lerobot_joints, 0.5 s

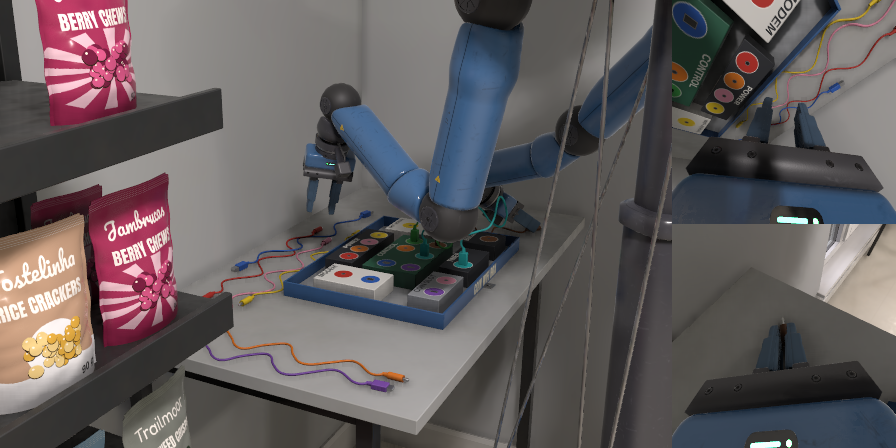R joints -23 34 35 -46 -98 -57, 542 -194 818, -7 -81 -59, -100 9 0, 11. L joints 17 6 117 0 -106 -34, 486 342 947, 28 9 -96, 27 95 16, 33. Torso joints 712. Base. Camera -1048 900 1468, 88 -34 -33, -36 -93 -1
{"right_j1.pos": -22.8, "right_j2.pos": 34.1, "right_j3.pos": 35.3, "right_j4.pos": -46.4, "right_j5.pos": -98.3, "right_j6.pos": -56.8, "right_grip.pos": 11, "left_j1.pos": 17.2, "left_j2.pos": 5.9, "left_j3.pos": 117.1, "left_j4.pos": -0.1, "left_j5.pos": -106.2, "left_j6.pos": -34.3, "left_grip.pos": 35, "t1.pos": 711.6, "forward.pos": 0.0, "left.pos": 0.0, "turn_left.pos": 0.0}

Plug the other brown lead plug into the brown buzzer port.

{"right_j1.pos": -21.6, "right_j2.pos": 25.7, "right_j3.pos": 61.3, "right_j4.pos": -41.1, "right_j5.pos": -105.6, "right_j6.pos": -62.2, "right_grip.pos": 0, "left_j1.pos": 17.2, "left_j2.pos": 5.9, "left_j3.pos": 117.3, "left_j4.pos": -0.1, "left_j5.pos": -106.3, "left_j6.pos": -34.3, "left_grip.pos": 35, "t1.pos": 711.6, "forward.pos": 0.0, "left.pos": 0.0, "turn_left.pos": 0.0}
